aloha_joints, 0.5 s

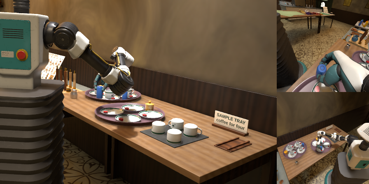R joints 17 46 105 94 -101 -24, 383 -287 954, -39 23 -89, 51 86 0, 29, tips 15 24 124, 24 67 125, 7 69 126, -10 43 56, -22 42 51. Torso joints 369. Base. Camera -1299 -515 1320, 98 1 -22, 2 -100 5
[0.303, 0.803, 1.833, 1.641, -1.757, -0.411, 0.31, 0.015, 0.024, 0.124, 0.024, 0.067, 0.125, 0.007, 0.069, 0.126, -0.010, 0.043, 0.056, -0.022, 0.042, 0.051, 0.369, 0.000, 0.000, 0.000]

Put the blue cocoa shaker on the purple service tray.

[-0.002, 1.167, 1.871, 1.941, -1.570, -0.735, 0.15, 0.016, 0.038, 0.121, 0.023, 0.061, 0.124, 0.006, 0.062, 0.123, -0.010, 0.043, 0.056, -0.021, 0.041, 0.051, 0.369, 0.000, 0.000, 0.000]
